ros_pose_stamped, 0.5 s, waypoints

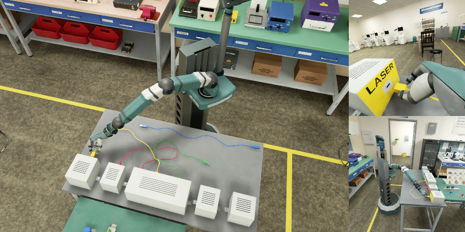R 88 -848 905, 54 -54 -65, -72 -69 -2, 7, tips 16 31 124, 15 62 126, 7 45 63. Base. Camera 1067 -870 2369, -53 31 -79, 51 86 0
pose: {position: {x: 0.0883, y: -0.8483, z: 0.9050}, orientation: {x: 0.832, y: -0.363, z: 0.389, w: 0.155}}
gripper: {position: 0.0075}
thumb: {thumb_x: 0.0158, thumb_y: 0.0307, thumb_z: 0.1244}
index: {index_x: 0.0153, index_y: 0.0616, index_z: 0.1257}
middle: {middle_x: 0.0068, middle_y: 0.0447, middle_z: 0.0627}
base: {forward: 0.0000, left: 0.0000, turn_left: 0.000}

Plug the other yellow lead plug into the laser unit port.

pose: {position: {x: 0.0941, y: -0.8590, z: 0.9044}, orientation: {x: 0.844, y: -0.351, z: 0.376, w: 0.154}}
gripper: {position: 0.0000}
thumb: {thumb_x: 0.0181, thumb_y: 0.0517, thumb_z: 0.1174}
index: {index_x: 0.0185, index_y: 0.0426, index_z: 0.1191}
middle: {middle_x: 0.0067, middle_y: 0.0447, middle_z: 0.0634}
base: {forward: 0.0002, left: 0.0000, turn_left: 0.000}
